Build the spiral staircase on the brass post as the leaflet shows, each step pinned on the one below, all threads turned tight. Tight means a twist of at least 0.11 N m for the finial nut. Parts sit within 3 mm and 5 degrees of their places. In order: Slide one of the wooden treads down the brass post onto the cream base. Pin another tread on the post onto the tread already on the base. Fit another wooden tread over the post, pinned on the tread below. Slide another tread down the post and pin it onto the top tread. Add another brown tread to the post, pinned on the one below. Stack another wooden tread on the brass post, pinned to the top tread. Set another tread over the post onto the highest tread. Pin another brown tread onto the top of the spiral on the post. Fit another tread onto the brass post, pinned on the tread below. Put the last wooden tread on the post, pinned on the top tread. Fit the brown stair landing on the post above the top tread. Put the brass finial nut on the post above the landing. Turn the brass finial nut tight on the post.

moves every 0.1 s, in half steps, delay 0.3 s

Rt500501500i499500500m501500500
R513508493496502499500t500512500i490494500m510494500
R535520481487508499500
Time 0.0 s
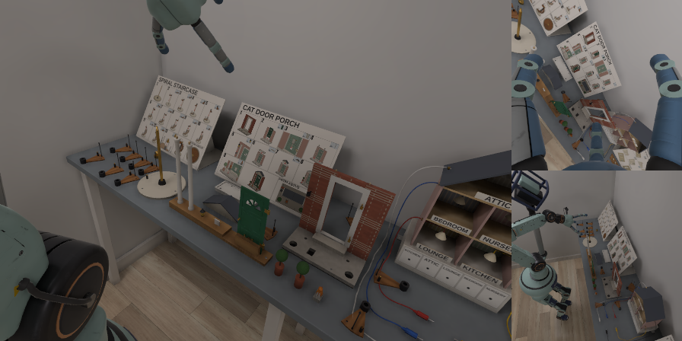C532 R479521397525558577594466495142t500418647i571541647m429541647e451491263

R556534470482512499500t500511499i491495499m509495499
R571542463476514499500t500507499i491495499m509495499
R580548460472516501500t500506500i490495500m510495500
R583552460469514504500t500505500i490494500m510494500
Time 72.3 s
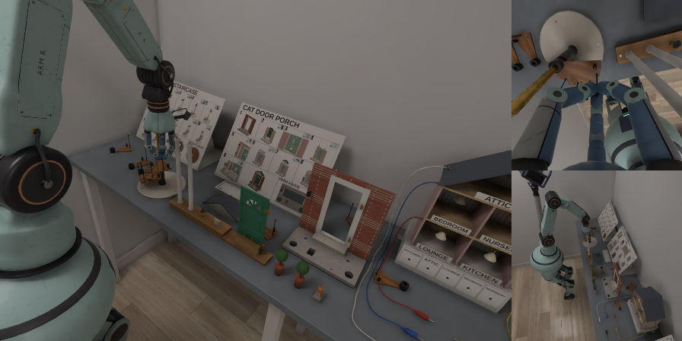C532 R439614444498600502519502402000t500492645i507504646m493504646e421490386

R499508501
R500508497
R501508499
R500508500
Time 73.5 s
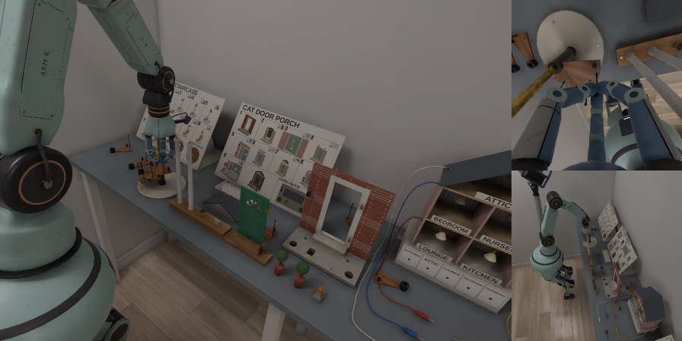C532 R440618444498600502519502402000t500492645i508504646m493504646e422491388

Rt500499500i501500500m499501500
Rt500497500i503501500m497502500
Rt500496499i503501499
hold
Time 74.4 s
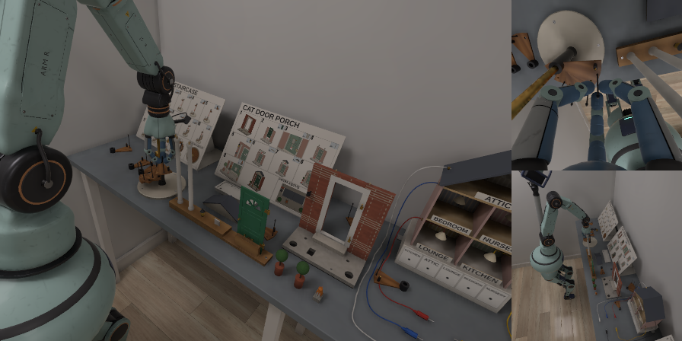C532 R439618444498600502519502402009t500488645i511506646m490506646e422491388

hold
R500472500500498500500
R500442500500496500500
R501414499500492500500m499500500
R501398499500488500500
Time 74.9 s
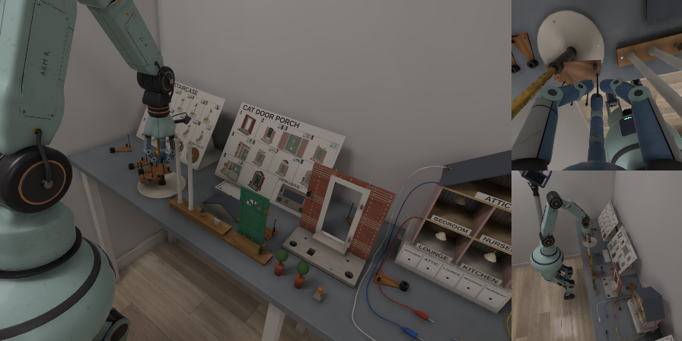C532 R439616444498600502520502402012t500486646i512507647m488507646e421490386

R507390498500484500500
R517394500500482500500
R535400498497482500500
R554412496497482500500
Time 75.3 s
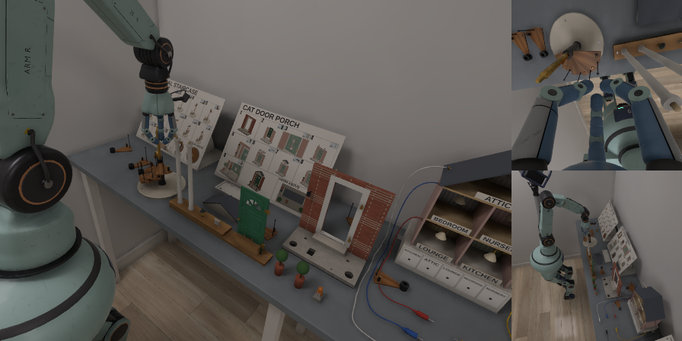C532 R440595444499600503528503404012t500486646i512507647m487507646e416486374

R579444495499480499500
R597484493499478499500
R605520495499476499500
R603544493499476499500
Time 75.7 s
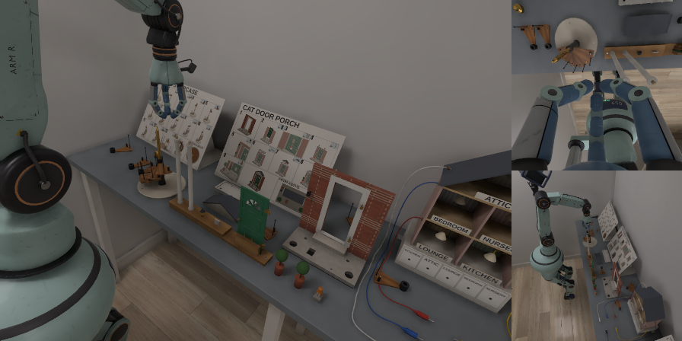C532 R451577443499600502541503409012t500486646i512507647m487507646e415485369

R599556489500476497500
R596560484500476497500
R594560477500476497500
R590560470500476497500
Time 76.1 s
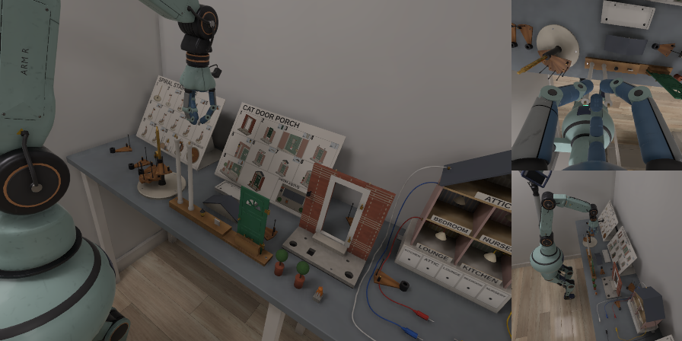C532 R473584442498600501557502418012t500486646i512507647m487507646e424488379

R588562463500476497500
R584562458500478497500
R582562451499478499500
R579560446499478499500
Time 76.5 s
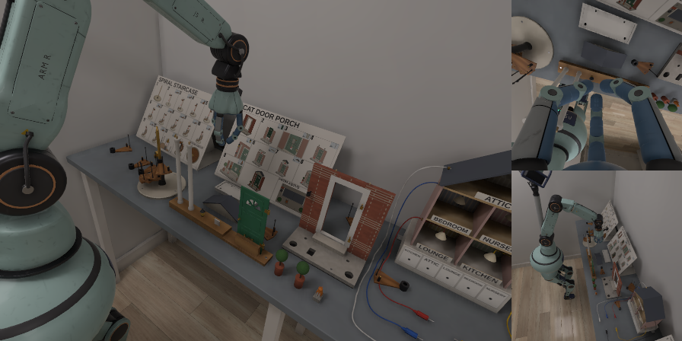C532 R492596436499600501571502429012t500486646i512507647m487507646e435494385

R576560440500478497500
R572560436500480497500
R571560435499482499500
R569560436499482499500
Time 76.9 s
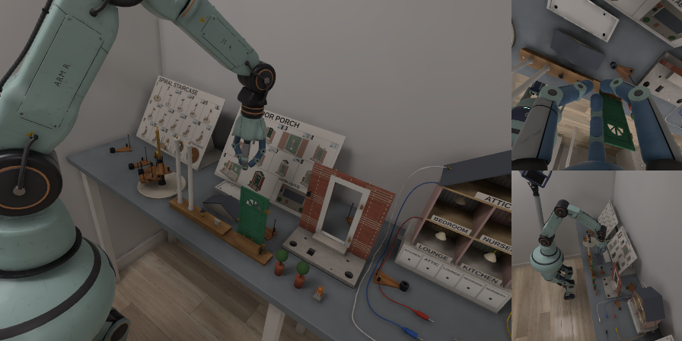C532 R507608427499600501580502440012t500486646i512507647m487507646e445498387

R566564439499484499500
R559566443500486497500
R539562462500490497500
R518552481
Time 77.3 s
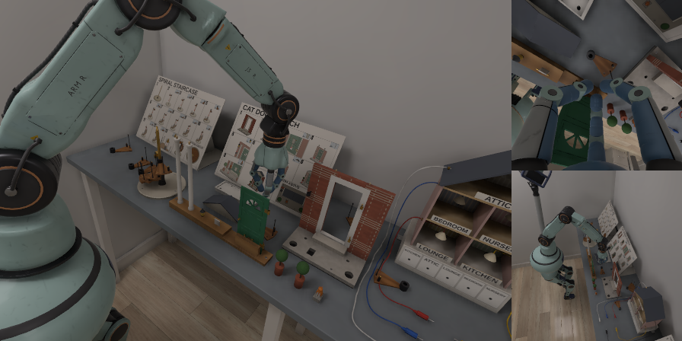C532 R525622412499600500588501453012t500486646i512507647m487507646e461508386

R506530494500498500500
R500510500
hold
hold
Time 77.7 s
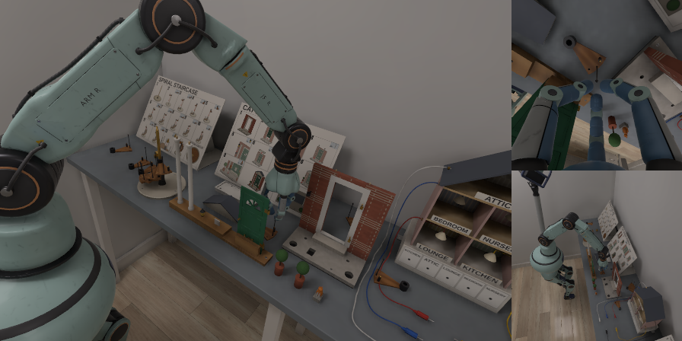C532 R530633406499600500590501457012t500486646i512507647m487507646e468514385

R500504503500500497500
R500510503498500496500
R499516501
R499522501
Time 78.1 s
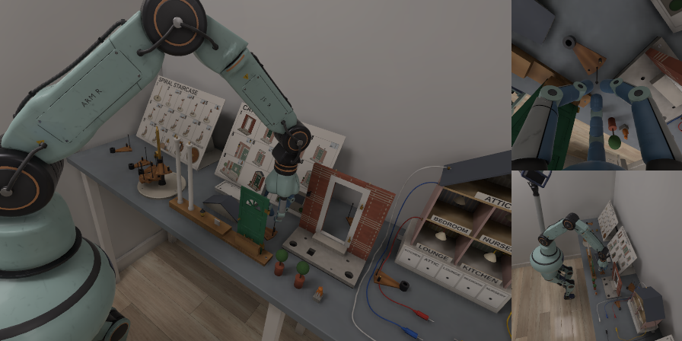C532 R530633406500600500591500458012t500486646i512507647m487507646e468514386

R500524500
R500522500
R500518500
R500514500
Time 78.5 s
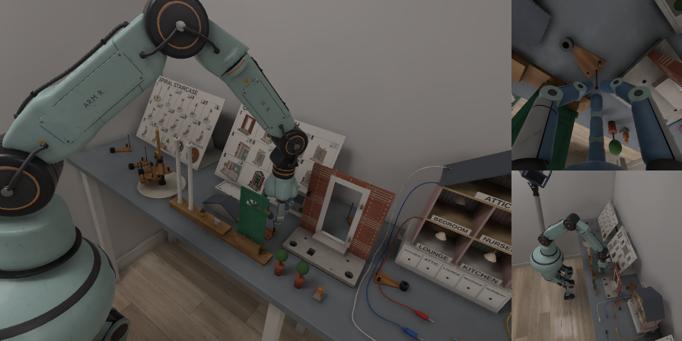C532 R530638407501600500591499458012t500486646i512507647m487507646e470516387

hold
R500502500
Rt500505500i495498500m504498500
hold
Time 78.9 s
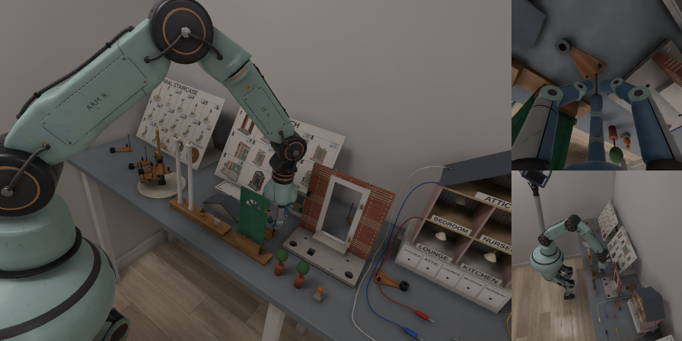C532 R530641407501600500591499457012t500486646i512507647m487507646e471518387

Rt500505500i495497500m504498500
Rt500505500i495497500m504498500
Rt500505500i495497500m504498500
Rt500501499i497498498m502499499
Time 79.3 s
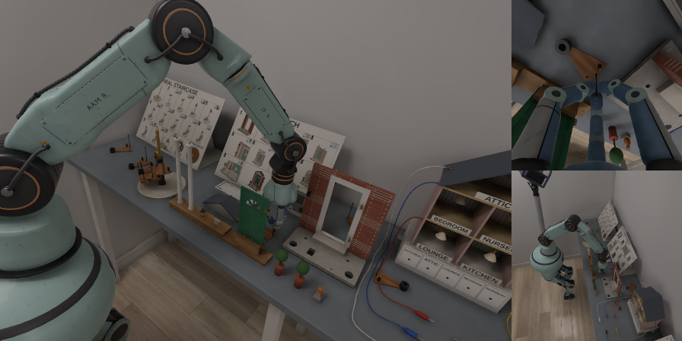C532 R530641407501600500591499458004t500491647i508505647m490505647e471518387

Rt500504497i493496495m507496496
Rt500507495i489493492m511494493
R500498500t500509495i489493492m511494493
R500492500i489494493
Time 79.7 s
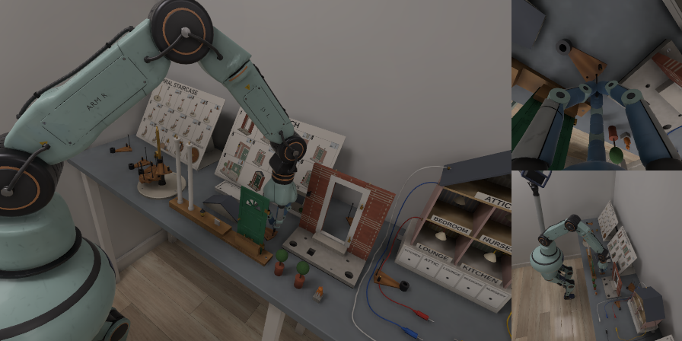C532 R530641407501600500591499458002t500491647i507504647m491505647e471518387

R500484500t500508496
R500472500
R500460500
R500452500
